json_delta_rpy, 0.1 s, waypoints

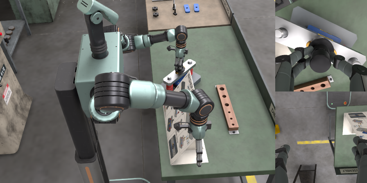R 398 -332 1360, 0 0 -100, 0 100 0, 126, tips 0 -75 146, 12 74 147, -12 74 147. L 447 456 1087, 0 -1 -100, 43 90 -1, 27, tips 0 22 144, 12 -23 147, -12 -20 146. Base. Camera 228 -1040 2358, -3 71 -70, 100 -3 -7

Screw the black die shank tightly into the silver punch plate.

{"right": {"position": {"x": -0.1, "y": 0.5, "z": 0.1}, "rotation": {"roll": 0.0, "pitch": -0.1, "yaw": 0.0}, "index": {"index_x": 0.0, "index_y": -0.1, "index_z": 0.0}, "middle": {"middle_x": 0.0, "middle_y": -0.1, "middle_z": 0.0}}, "left": {"position": {"x": -1.0, "y": 1.6, "z": 1.1}, "rotation": {"roll": 0.1, "pitch": -0.1, "yaw": -11.6}, "grip": 0.09, "thumb": {"thumb_x": 0.0, "thumb_y": -31.3, "thumb_z": -15.6}, "index": {"index_x": 0.0, "index_y": 30.3, "index_z": -12.9}, "middle": {"middle_x": 0.0, "middle_y": 23.8, "middle_z": -10.6}}}
